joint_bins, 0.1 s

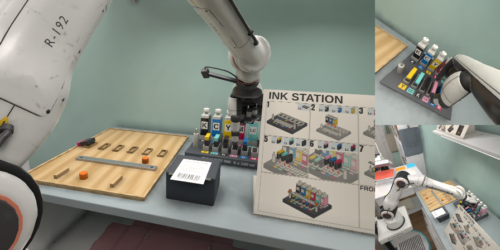R joints 25 28 90 17 37 -51, 719 -226 91, -1 1 -100, 100 -4 -2, 32, tips 20 29 177, 21 102 178, 9 63 93, -14 60 82, -31 58 74. Torso joints 472. Base. Camera -72 -251 347, 93 23 -28, 24 -97 2

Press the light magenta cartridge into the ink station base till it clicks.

121 121 134 116 123 143 70 128 129 128 128 128 128 128 128 130 128 128 130 128 128 130 128 128 128 128
